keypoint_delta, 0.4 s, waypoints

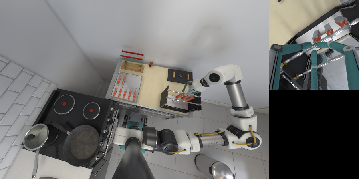R 390 680 233, -9 100 3, 22 5 -97, 13, tips 0 -13 199, 11 6 199, -11 7 200. Camera 912, -1 93 36, 100 1 0

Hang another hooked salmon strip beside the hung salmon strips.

R498489501500500504502501495t500499500i501501500m500500500
